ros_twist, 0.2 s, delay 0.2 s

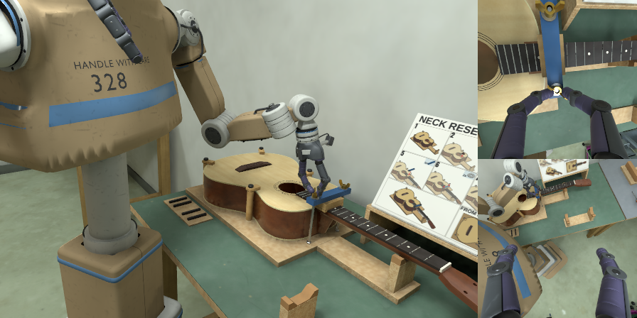R 232 -165 586, 32 46 -83, 69 -71 -13, 126, tips 0 -74 146, 0 74 147. L 421 346 190, 24 4 -97, 82 -54 18, 12, tips 0 15 145, 0 -13 145. Base. Camera 579 -573 612, -37 86 -35, 91 41 4

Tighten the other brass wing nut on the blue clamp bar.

right_twist: {linear: {x: 0.001, y: -0.002, z: 0.000}, angular: {x: 0.00, y: 0.00, z: 0.00}}
right_gripper: {position: 0.126}
right_thumb: {thumb_x: 0.000, thumb_y: 0.000, thumb_z: 0.000}
right_index: {index_x: 0.000, index_y: 0.000, index_z: 0.000}
left_twist: {linear: {x: 0.001, y: -0.005, z: 0.003}, angular: {x: 0.45, y: 0.11, z: -1.93}}
left_gripper: {position: 0.000}
left_thumb: {thumb_x: 0.000, thumb_y: 0.027, thumb_z: 0.013}
left_index: {index_x: 0.000, index_y: -0.034, index_z: 0.024}
cmd_vel: {linear: {x: 0.000, y: 0.000}, angular: {z: 0.00}}
